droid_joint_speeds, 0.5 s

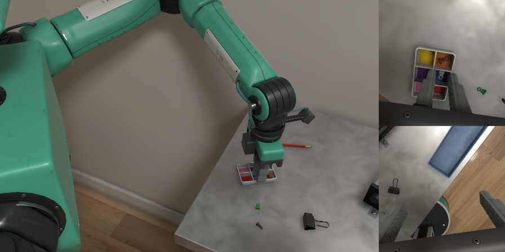R joints 116 49 -103 90 -73 97 -140, 617 -317 210, 0 0 -100, 0 -100 0, 110. L joints 103 16 -108 99 -79 74 -111, 540 -9 27, 0 -1 -100, -19 -98 1, 20. Torso joints 550. Camera 205 -517 692, 24 71 -66, 95 -32 0

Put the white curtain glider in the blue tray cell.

[0.00, 0.00, 0.00, 0.00, 0.00, 0.00, 0.00, 0.00, 0.06, 0.01, 0.05, 0.00, 0.06, 0.07, -0.01, 0.75, 0.000]
